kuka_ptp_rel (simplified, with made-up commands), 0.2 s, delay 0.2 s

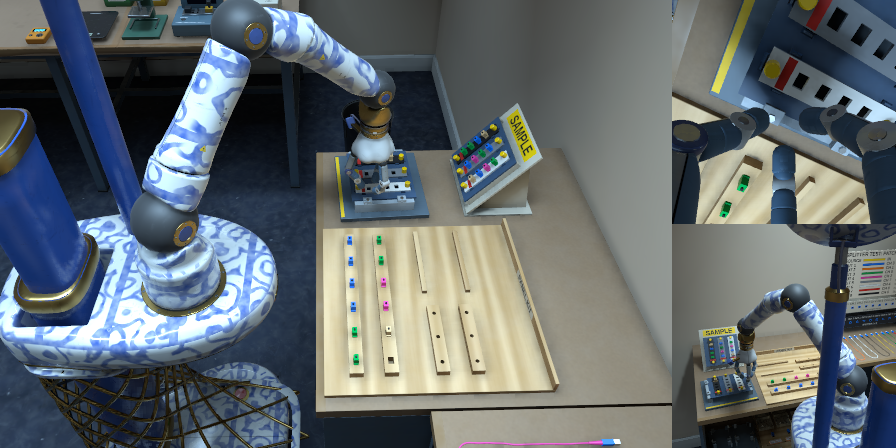R joints -51 34 -17 100 15 47 26, 432 298 91, -1 3 -100, 100 2 -1, 25, tips 0 -21 147, 18 11 147, -18 10 147. Torso joints 535. Base. Camera 349 -694 962, 0 70 -71, 100 -1 -1

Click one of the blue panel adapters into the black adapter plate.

PTP_REL {A1 1.73, A2 -3.95, A3 -0.55, A4 7.71, A5 -0.83, A6 -3.81, A7 -2.72}
GRIP(25.6)
